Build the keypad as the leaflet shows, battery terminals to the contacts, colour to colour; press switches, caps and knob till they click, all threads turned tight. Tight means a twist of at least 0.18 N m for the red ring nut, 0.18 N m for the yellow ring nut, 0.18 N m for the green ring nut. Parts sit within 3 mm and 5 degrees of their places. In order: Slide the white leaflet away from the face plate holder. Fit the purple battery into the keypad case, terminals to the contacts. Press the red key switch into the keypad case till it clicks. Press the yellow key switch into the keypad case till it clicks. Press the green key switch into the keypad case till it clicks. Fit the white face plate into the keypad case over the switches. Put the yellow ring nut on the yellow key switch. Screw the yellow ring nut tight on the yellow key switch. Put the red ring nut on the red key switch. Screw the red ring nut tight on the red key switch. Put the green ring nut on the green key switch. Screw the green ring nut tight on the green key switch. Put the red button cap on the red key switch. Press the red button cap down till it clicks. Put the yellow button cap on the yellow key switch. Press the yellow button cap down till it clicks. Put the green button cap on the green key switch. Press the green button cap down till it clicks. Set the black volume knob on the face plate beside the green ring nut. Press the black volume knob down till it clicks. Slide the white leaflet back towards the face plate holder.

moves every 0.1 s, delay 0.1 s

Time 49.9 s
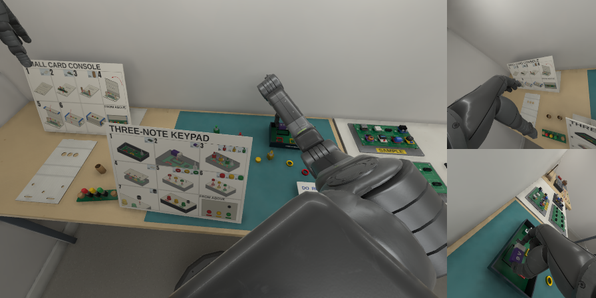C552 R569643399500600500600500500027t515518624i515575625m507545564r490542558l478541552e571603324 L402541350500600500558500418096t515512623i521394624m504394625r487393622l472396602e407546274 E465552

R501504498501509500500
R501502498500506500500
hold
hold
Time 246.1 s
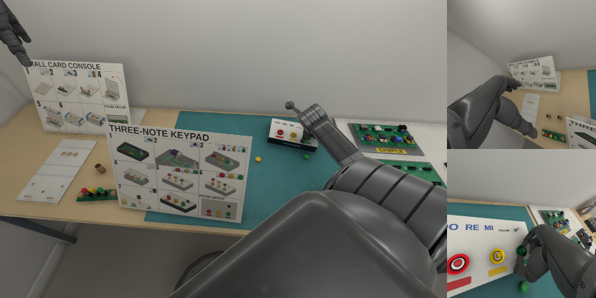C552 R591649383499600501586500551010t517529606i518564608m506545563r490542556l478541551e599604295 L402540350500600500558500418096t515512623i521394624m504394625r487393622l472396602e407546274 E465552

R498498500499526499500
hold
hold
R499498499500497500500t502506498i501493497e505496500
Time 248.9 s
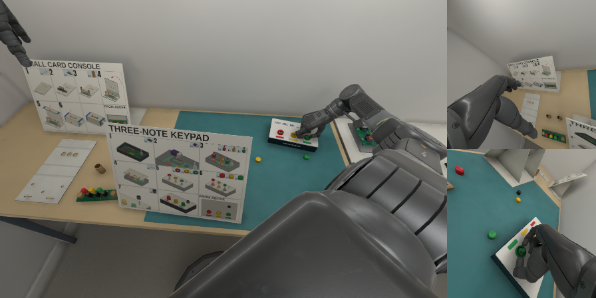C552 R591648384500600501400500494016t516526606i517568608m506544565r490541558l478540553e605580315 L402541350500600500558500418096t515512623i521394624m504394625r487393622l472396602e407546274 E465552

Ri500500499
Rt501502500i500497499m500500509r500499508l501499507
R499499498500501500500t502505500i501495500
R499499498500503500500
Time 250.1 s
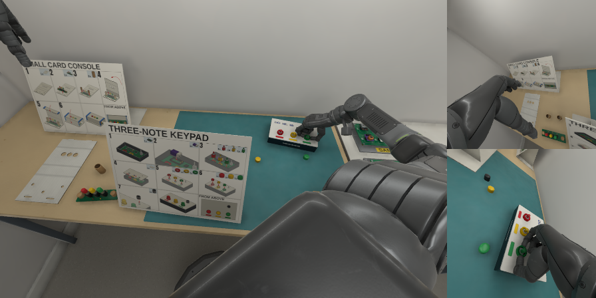C552 R591648384501600500410501544011t516528606i518564607m506544571r490540563l479539557e614580300 L402540350500600500558500418096t515512623i521394624m504394625r487393622l472396602e407546274 E465552

R499499498501539500500m500500497r500500497l500500498e510492479
R499498498501534501500e505500483
R498499498501532501500m500500497r500501497l500500498e500509485
R498499498500533500500e491527484
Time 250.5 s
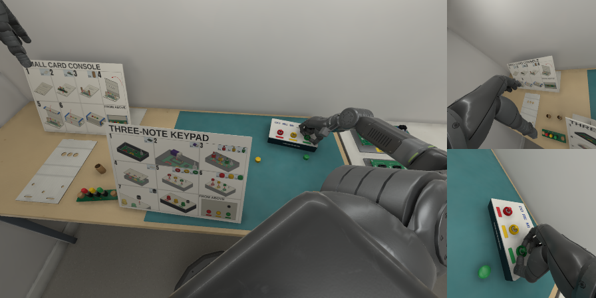C552 R591648383500600500457500590010t516529606i518564608m506544567r490540559l479540554e618577289 L402541350500600500558500418096t515512623i521394624m504394625r487393622l472396602e407546274 E465552

R498499498500537500500m500500497l500501498
R499499498500544499500e476545491
R499498498500551499500m500501498r499501499
R498498499500555500500
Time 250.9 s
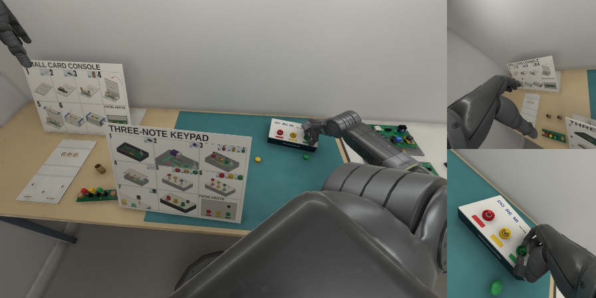C552 R591649383500600500509500600010t517529606i518564608m506544563r490541557l479540552e613591284 L402541350500600500558500418096t515512623i521394624m504394625r487393622l472396602e407546274 E465552

R498498499500557500500t501507497r500501499l500501499
R498498499500556500500
R498498499500555499500e459522537
R498498500500549499500
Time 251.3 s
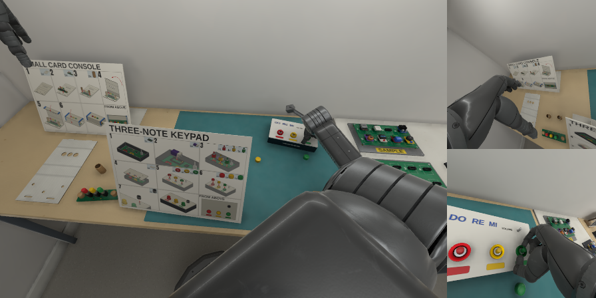C552 R591649382499600501571500570011t517529607i518564608m506545562r490542556l478541551e597607291 L402541350500600500558500418096t515512623i521394624m504394625r487393622l472396602e407546274 E465552

R498498500500538500500
R499498500500522500500
R499498500499509500500
hold
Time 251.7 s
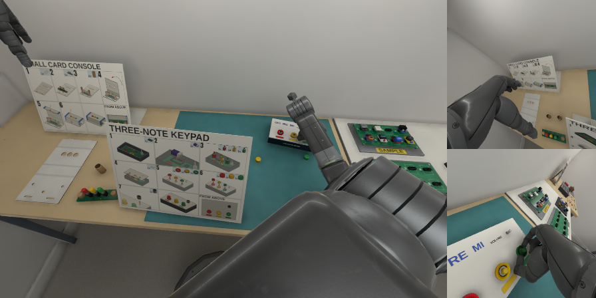C552 R591649382500600501599500513011t516529607i518564608m506545562r490542556l478542551e585612302 L402541350500600500558500418096t515512623i521394624m504394625r487393622l472396602e408546274 E465552

hold
R499498500500496500500t501506498i501493498r499501500
R500498500500489500500t501502499i501497499r500501500
R500498500500472500500t500499500i500501500r500499500
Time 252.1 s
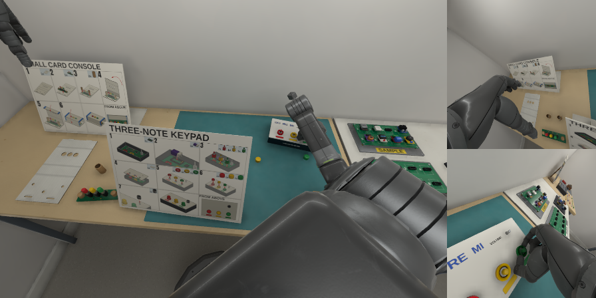C552 R591649382500600501599500513011t516529607i518564608m506545562r490542556l478542551e584612302 L402541351500600500558500418096t515512623i521394624m504394625r487393622l472396602e407546274 E465552

R501498500500456500500r500499500e538485470
R501499500500447499500t499498500i499502500
R501499500500445499500t499497500i500502500
R500499500500444500500
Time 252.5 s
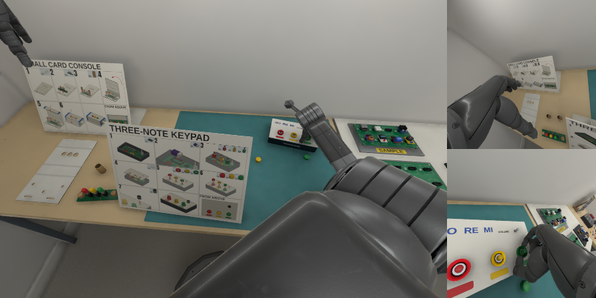C552 R591649383500600500578499563013t517527607i517566608m506545562r490542556l478542551e598607291 L402541351500600500558500418096t515512623i521394624m504394625r487393622l472396602e408546274 E465552

R500499500500445500500t499498500i500502500
R500499500500448500500
R499499500500453500500
R499499500500458500500
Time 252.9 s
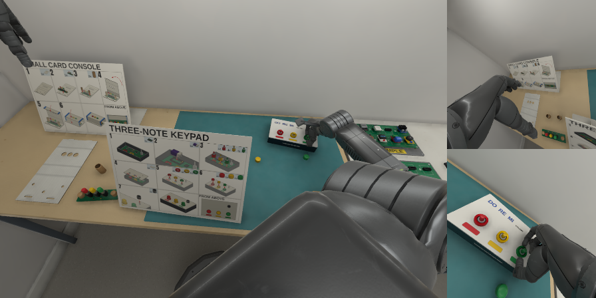C552 R591649383501600500510500599017t516525607i517568607m506545562r490542556l478542551e612592284 L402541351500600500558500418096t515512623i521394624m504394625r487393622l472396602e407546274 E465552

R500499500500463500500t500501500
R500499500500465500500
R500499500500465500500
R498499499500462501500
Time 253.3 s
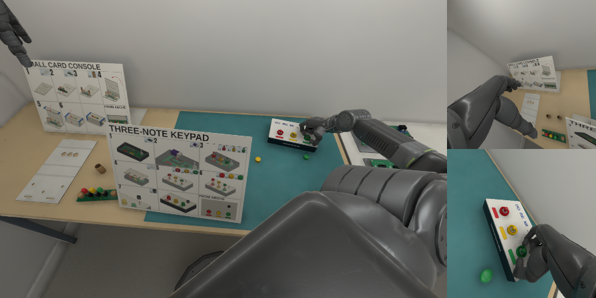C552 R591649383501600500456500590017t516525607i517568607m506545562r490542556l478542551e618578290 L402541350500600500558500418096t515512623i521394624m504394625r487393622l472396602e407546274 E465552

R497499499500458501500
R497499499500455500500i499500500
R498499500500455500500
R499499500500456500500
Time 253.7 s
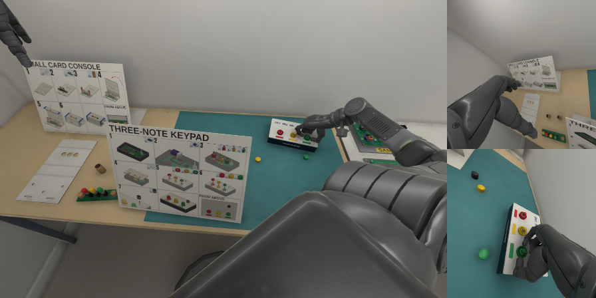C552 R591649384500600500413500550016t516525607i517568607m506545562r490542556l478542551e613580300 L402541350500600500558500418096t515512623i521394624m504394625r487393622l472396602e407546274 E465552

R499498499500460500500
R499498498500466499500i499501501
R499498498500479499500
Rm500499503r500500502l500499502
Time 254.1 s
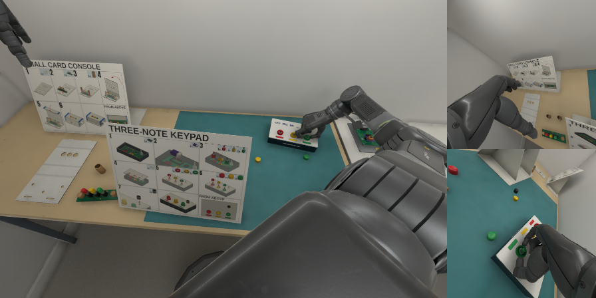C552 R590648384500600500400500495016t516526607i517568607m506545562r490542556l478542551e605580315 L402541350499600500558500418096t515512623i521394624m504394625r487393622l472396602e407546274 E465552

R500499498500498500500t501500500i500500499m500499505r500500503l500499504
Rm500500506r500499503l500499503
Rm500500505
Rt501502500i500498501m500500507r500499507l501499506
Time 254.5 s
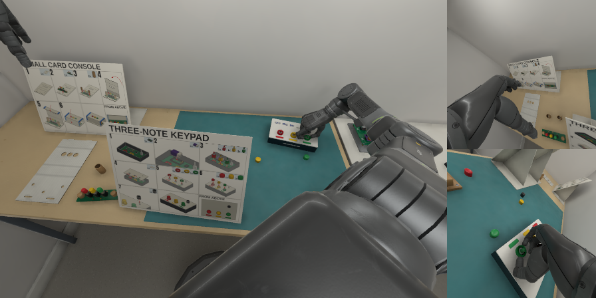C552 R591648384500600500401500487016t516525607i517568607m506544567r490541559l478540554e603580318 L402541350500600500558500418096t515512623i521394624m504394625r487393622l472396602e407546274 E465552

R499499498500501499500t501505500i500496501
R499499498500502499500i501496501l501499504
R499499498500505500500t500500499i500495500m500500501
R499499498501509500500i500499500
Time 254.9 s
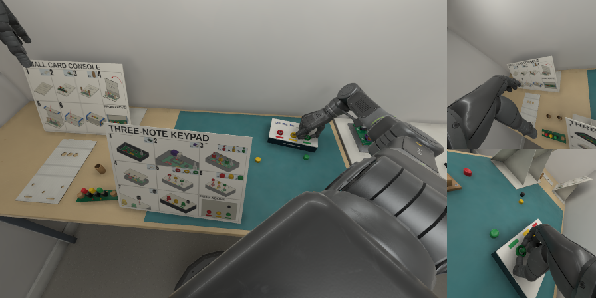C552 R591648384501600500401501488012t517528607i517565608m506544574r490540565l479539560e603580317 L402541350500600500558500418096t515512623i521394624m504394625r487393622l472396602e407546274 E465552

R500499498501520500500t501503498i501497498m500500499r500500499l500500499
R500499499500532500500t501508497i501495497m500500497r500500497l501500497
R500499498500540501500t502508497i501494497
R500499498501545501500m500500497r500500497
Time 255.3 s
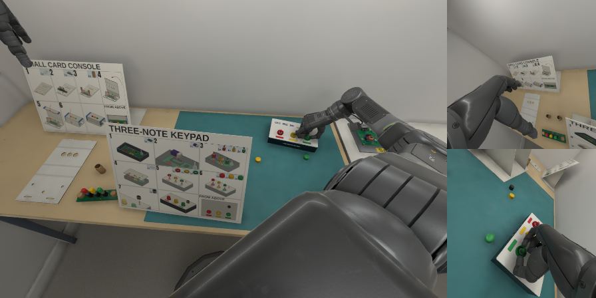C552 R591649384501600500401501516011t517528606i518564607m506544573r490540564l479539558e609580310 L402541350500600500558500418096t515512623i521394624m504394625r487393622l472396602e407546274 E465552

R500498498501547500500m500500497r500500497l501500497e520495461
R499498498501544500500m500500497
R499498498501539500500m500500497r500500497
R498498498501534501500m500500497r500501497l500500498e507495483
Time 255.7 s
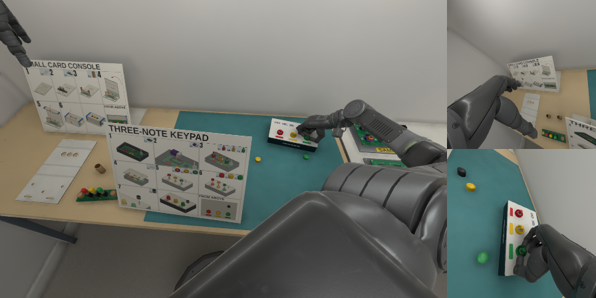C552 R591648384501600500430500572011t517529606i518564607m506544569r490540561l480539555e617577295 L402540350500600500558500418096t515512623i521394624m504394625r487393622l472396602e407546274 E465552

R498499498500531501500e502504487
R498499499500529500500m500500497r500501498l500501498
R498499499500530500500
R498499499500535500500m500501498r499501498l500501499
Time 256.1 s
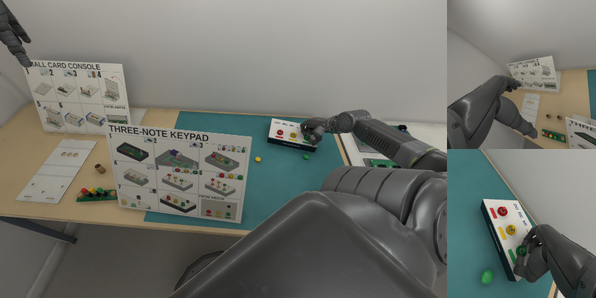C552 R591649383500600500470500595011t517529606i518565607m506544565r491541558l479539553e619577288 L402540350500600500558500418096t515512623i521394624m504394625r487393622l472396602e407546274 E465552

R498498499501541500500
R498498499501547499500
R498498499500550499500i501493497m500500499r500502499l500501499
R498498499500551500500
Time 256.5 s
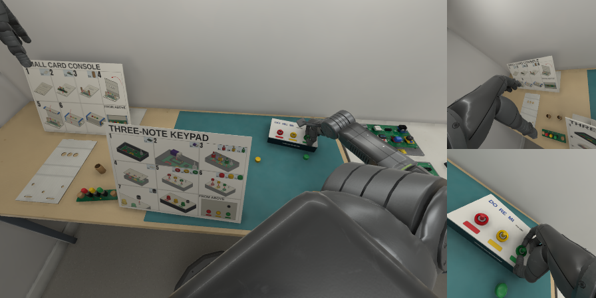C552 R591649383500600500526500597011t517529606i518565607m506545564r490542556l479540552e613591285 L402540350500600500558500418096t515512623i521394624m504394625r487393622l472396602e407546274 E465552

R498498500500551500500
R498498500500551500500
R498498500500549499500
R498498500500542499500
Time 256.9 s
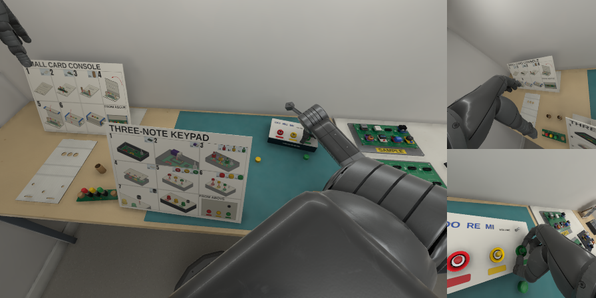C552 R591649382499600501584500555011t517529606i518565607m506545563r490543556l478541551e599605294 L402541350500600500558500418096t515512623i521394624m504394625r487393622l472396602e407546274 E465552

R498498500500531499500e476507525
R498497500500516500500
R499497500499506500500
hold
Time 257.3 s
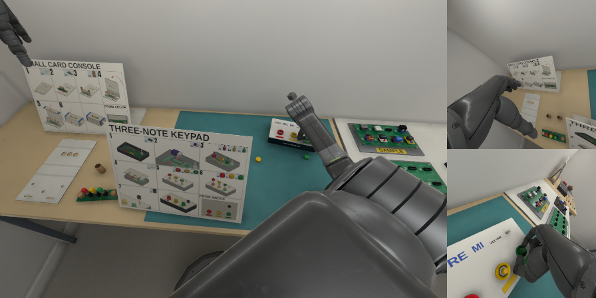C552 R591649382500600501599499512011t517529606i518565607m506545563r490543556l478541551e589609302 L402541350500600500558500418096t515512623i521394624m504394625r487393622l472396602e408546274 E465552

hold
R499498500500496500500t501504498i501495498
R499498500500489500500t500501500i500499500
R500498501500474500500t500499500i500501500
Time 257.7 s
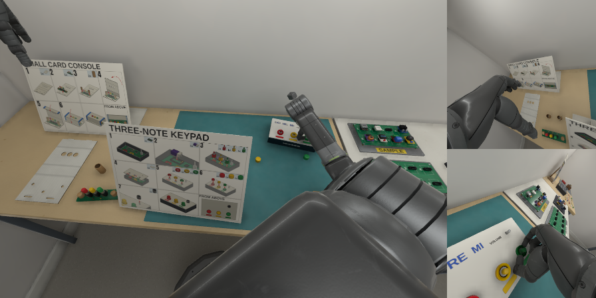C552 R591649382500600500599500513011t517529606i518565607m506545563r490543556l478541551e589608303 L402540350500600500558500418096t515512623i521394624m504394625r487393622l472396602e407546274 E465552

R500498501500458500500t500498500i500501500
R501498500500450500500t500497500i500502500e540478467
R501498499500449500500
R500499499500448500500t499499500
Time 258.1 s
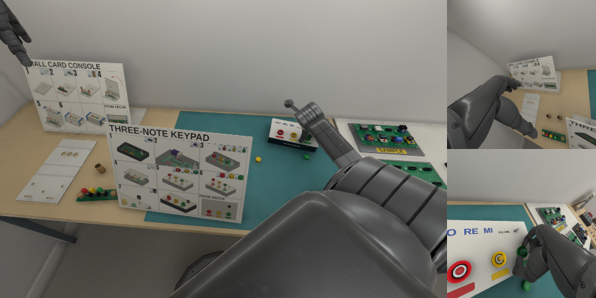C552 R591648383500600500580500561014t518527606i517566608m506545563r490543556l478541551e600603293 L402541350500600500558500418096t515512623i521394624m504394625r487393622l472396602e408546274 E465552

R499499499500448500500m500500501e532464481
R499499500500449500500m500499502r500499502l500499501
R500499500500451500500i500501500
R500499500500457500500m500499503l500499502
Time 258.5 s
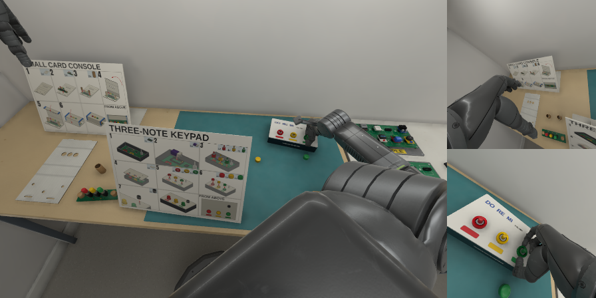C552 R591649383501600500516500599015t517526607i517567607m506544564r490543556l478541551e614589286 L402540350500600500558500418096t515512623i521394624m504394625r487393622l472396602e407546274 E465552

R500499500501463501500m500500502r500499502
R500498501501468501500e502489510
R500498500500469500500r500500501l501500501
R498499499500466500500
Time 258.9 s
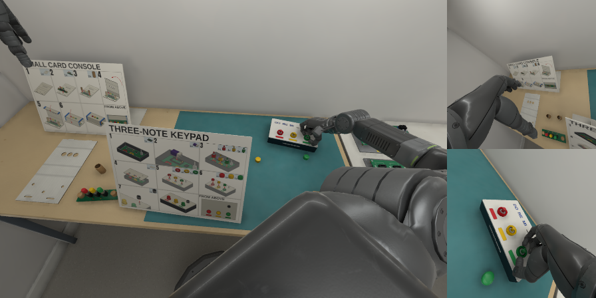C552 R591648383500600500462500592015t517526606i517568607m506544566r490542559l478540553e619575290 L402541350500600500558500418096t515512623i521394624m504394625r487393622l472396602e407546274 E465552

R498499499500463500500
R498499500500458500500m500500501r500500501l500500501
R498499500500454500500
R498498499500458500500m500500501
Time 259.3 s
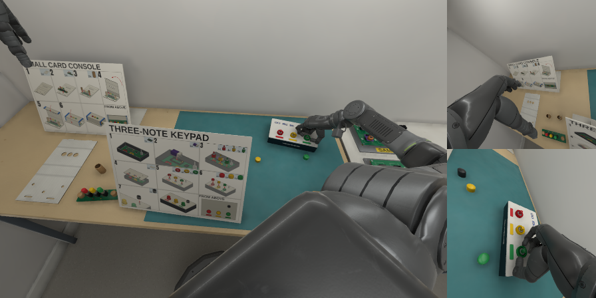C552 R591649384500600500420500560015t517526606i517568607m506544567r490542559l479540554e615579298 L402541350500600500558500418096t515512623i521394624m504394625r487393622l472396602e407546274 E465552

R499498499500466500500
R499498499500480500500
Ri499501501
hold
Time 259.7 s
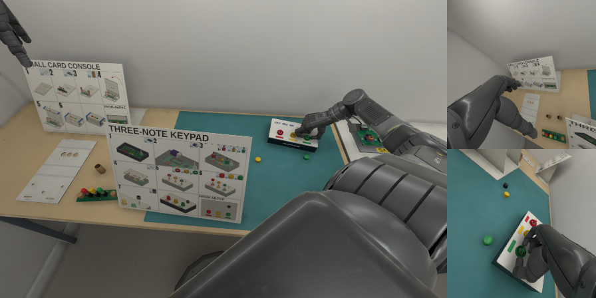C552 R590648384499600500401499517015t517526606i517567607m506544567r490542560l478540554e609579309 L402541350499600500558500418096t515512623i521394624m504394625r487393622l472396602e407546274 E465552

R499499498500500499500
R499499498t501503500i500498500m500500507r500498506l501499505
R499499498t501505500i501495500
R499499498500501500500t500501500
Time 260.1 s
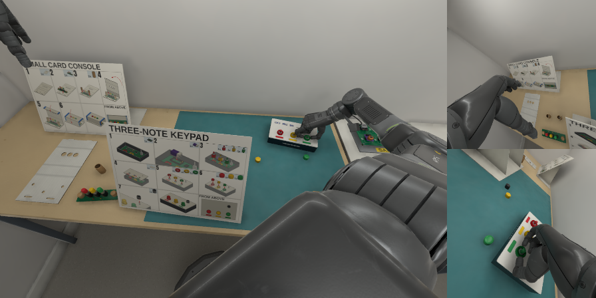C552 R590648384500600500401500516015t517526607i517567608m506544569r490541561l478540555e609579310 L402541350500600500558500418096t515512623i521394624m504394625r487393622l472396602e407546274 E465552

R499499498t500499500i501495500
R499499498501502500500t501509496i501492496m500500499r500500499l500500499
R500499498501504500500t502520491i503484490m500500497r500500497l500500498
R500499498500507500500t503527486i504479485l501500497
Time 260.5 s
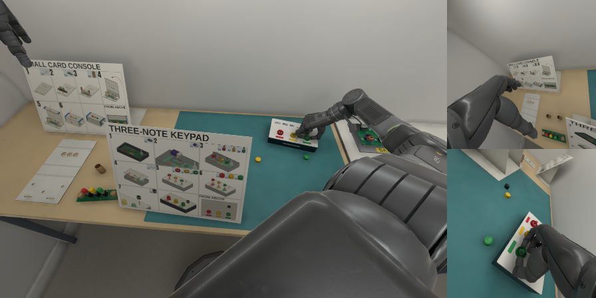C552 R590648383500600501401500517012t517526607i518563608m506544574r490540566l479539559e609579309 L402541350500600500558500418096t515512623i521394624m504394625r487393622l472396602e407546274 E465552

R500499498500514500500m500500497r500500497
R499499498500521500500t504527485i505477484m500500497r500500497l501501497
R499499498500524500500m500500497r500500497
R499499498500524500500m500500497r500500497l500500498
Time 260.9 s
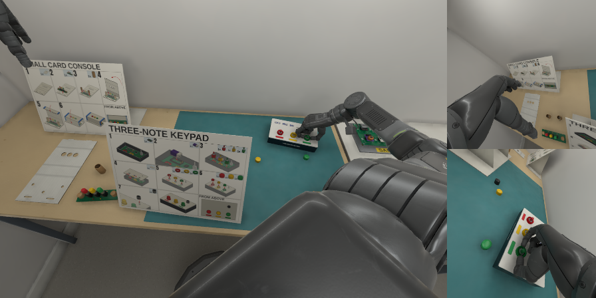C552 R591648383500600501405500532011t516528607i519563608m506544571r490540562l479539556e612579303 L402541350500600500558500418096t515512623i521394624m504394625r487393622l472396602e407546274 E465552

R499499498500525500500m500500497r500500497l500500498e510496480
R499499498500525500500
R499499498501525500500m500500497r500501498l500501498
R499500498501525500500
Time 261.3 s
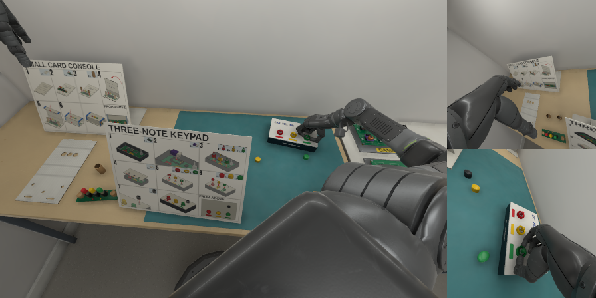C552 R591648383501600500425500566010t516529607i518564608m507544566r491540558l479540553e616578296 L402540350500600500558500418096t515512623i521394624m504394625r487393622l472396602e407546274 E465552

R499500498500525500500
R499500498500525501500m500501498r499501499l500501499e503501489
R499500498500524500500
R499500498500525500500e499508490
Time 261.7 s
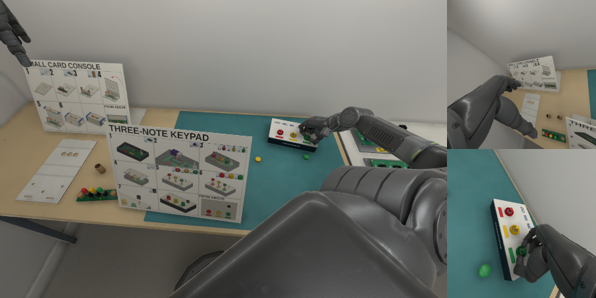C552 R591648383500600500453500588010t516529607i518564608m507544564r490541557l479541552e619576290 L402540350500600500558500418096t515512623i521394624m504394625r487393622l472396602e407546274 E465552

R499500498500525500500r500502499
R499500498501525500500
R499499498501525500500
R499499498500526500500
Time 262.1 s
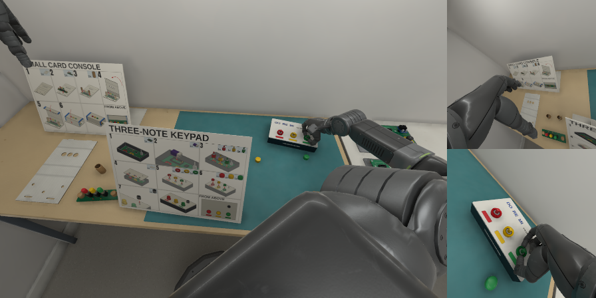C552 R591648383500600500482500598011t516529607i518564608m507545563r490542556l478541551e618581286 L402541350500600500558500418096t515512623i521394624m504394625r487393622l472396602e407546274 E465552

R499499498500525500500
R500499498500525500500
R500499498500526500500
R500499498500525500500
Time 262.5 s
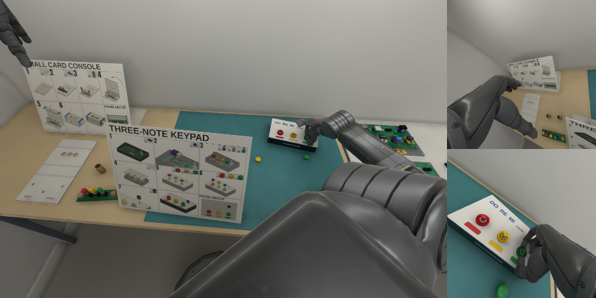C552 R591648383500600501521499598011t514529607i518564608m507545563r490543556l478541551e613591284 L402541350500600500558500418096t515512623i521394624m504394625r487393622l472396602e407546274 E465552

R500499498500519500500t509526484
R500499498500513500500
R500499498500510500500
R500499498500509500500
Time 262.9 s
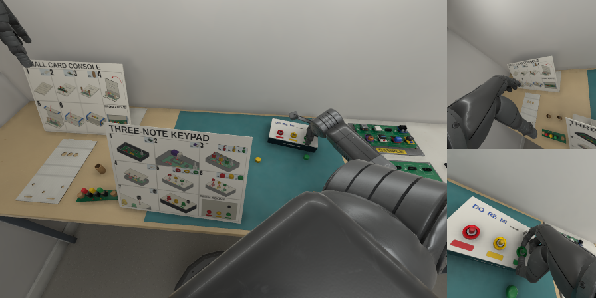C552 R591648383500600501547499588010t513529607i518564609m507545563r490543556l478541551e608597286 L402541350500600500558500418096t515512623i521394624m504394625r487393622l472396602e407546274 E465552

R500498499500498500500
hold
hold
hold
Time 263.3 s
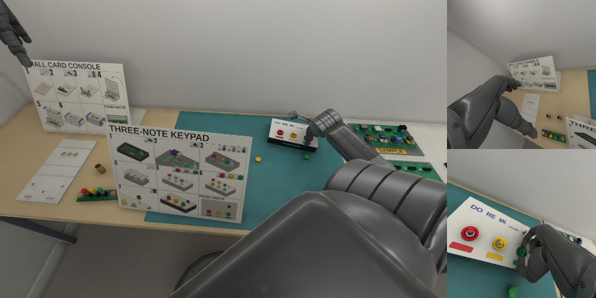C552 R591648383500600501548499588011t514529607i518564609m507545563r490543556l478541551e608597286 L402541350500600500558500418096t515512623i521394624m504394625r487393622l472396602e407546274 E465552

hold
R499499499500500500500t507519490i503482489
R499499499500498500500t502506498i500494498
R500498499500497500500t500499500i501500500
R500498499500497500500t500498500i501501500
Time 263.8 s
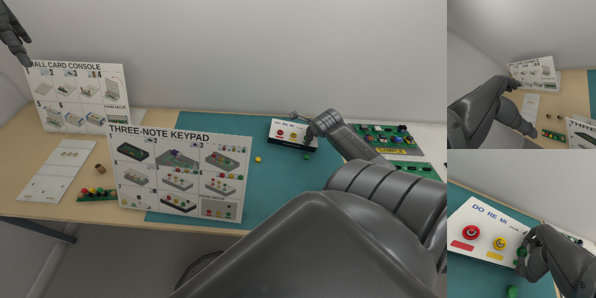C552 R591648383500600501545500589011t514529607i517564609m507545563r490543556l478541551e608597286 L402541350500600500558500418096t515512623i521394624m504394625r487393622l472396602e407546274 E465552

R500498499501497500500t500498500i501502500
Rt500497500i500503500
R499498499500499500500t500496499i499505499m500499502r500499502l500499501
Rt502497499i499503499m500499506r500498504l500499503
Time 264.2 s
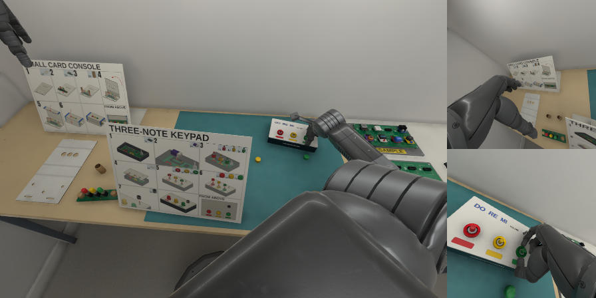C552 R591648383500600501542499591016t514526607i519567609m507545563r490543556l478541551e609596285 L402541350500600500558500418096t515512623i521394624m504394625r487393622l472396602e407546274 E465552

Rt502499499r500499503l500499503
Rt502501500i499500500m500500506r500499506l501499506
R500498499t501500500i499501500m500500506l501499504
R500494499t501500500r500499505l500500503
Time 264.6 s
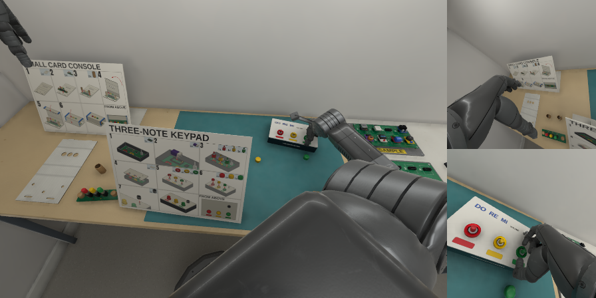C552 R591648383500600501542499591018t516524606i517570608m507544570r490541562l479539556e609596285 L402541350500600500558500418096t515512623i521394624m504394625r487393622l472396602e407546274 E465552

R499488499r500500502l500500502
R499480499m500500501r500500502
R500475499
R500476499l500500501
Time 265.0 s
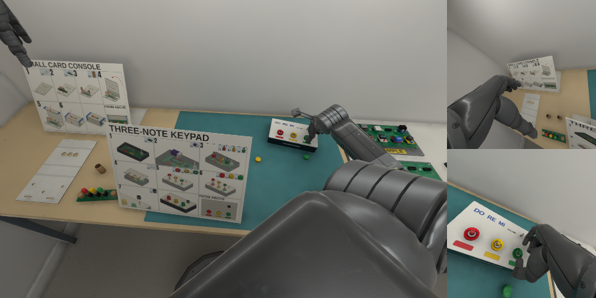C552 R591642383500600501542499591018t516524606i517570608m507544574r490540565l478539559e610595286 L402541350500600500558500418096t515512623i521394624m504394625r487393622l472396602e407546274 E465552

R500482499
R499490499e504494502
hold
hold
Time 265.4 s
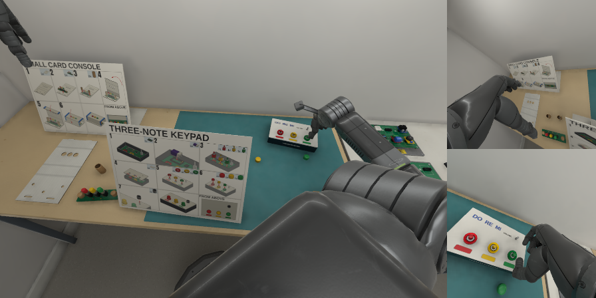C552 R591636383500600501542499591018t517524606i517570608m507544574r490540566l478539559e611592286 L402541350500600500558500418096t515512623i521394624m504394625r487393622l472396602e407546274 E465552

hold
Rt501499501i500501502
Rt501494509i498508510
Rt501482516i498521516
Rt501471515i499528513
Rt499472507i501521505
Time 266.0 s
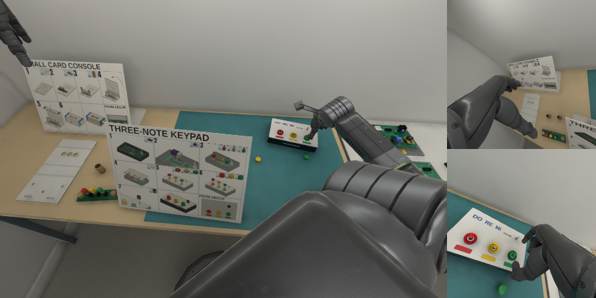C552 R591636383500600501542499591031t518517616i515581619m507544574r490540566l478539559e611592286 L402540350500600500558500418096t515512623i521394624m504394625r487393622l472396602e407546274 E465552

Rt499483501i501513499
Rt497493499
Rt498497499
hold
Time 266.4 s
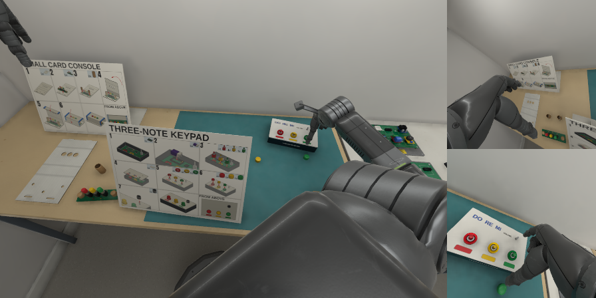C552 R591636383500600501542499591070t516489623i515605624m507544574r490540566l478539559e611592286 L402540350500600500558500418096t515512623i521394624m504394625r487393622l472396602e407546274 E465552

hold
Rt500499500
R498499494500498500500t500512502i500489502
R494499486500495499500t500518502i500483502
R489500475500491499500i500484501
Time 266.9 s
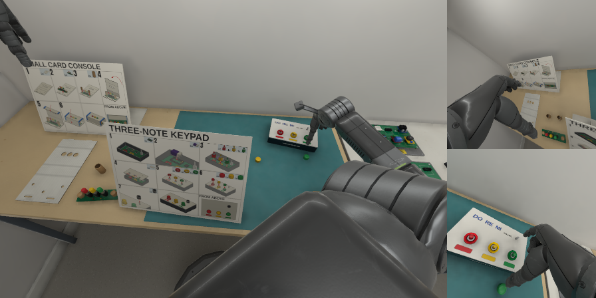C552 R591636382500600501541499591068t515490623i515603624m507544574r490540566l478539559e612592286 L402541350500600500558500418096t515512623i521394624m504394625r487393622l472396602e407546274 E465552

R484500463500487500500t500511500i500488500
R481501456500484500500t500511500i500489500
R480501454500484500500t500507500i500495500
R480501454500484500500t501521498i501482498m500500498r500500498l501500498e500497457
